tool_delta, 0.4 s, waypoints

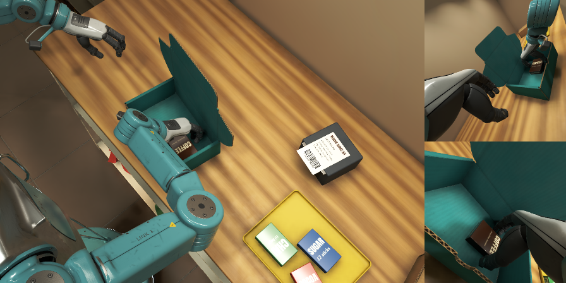R -102 1051 487, 7 99 -11, 84 0 54, 68, tips 15 5 125, 21 88 125, 4 89 125. L -287 905 688, 26 97 -1, -97 26 3, 40, tips 15 -19 125, 21 -74 125, 4 -75 125. Base. Camera 1858, -1 90 43, 100 2 0

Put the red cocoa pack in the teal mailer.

R498500485t500500500i500501500m500501500 L500500500500500500501t500500500i500501500m500500500 B500500499
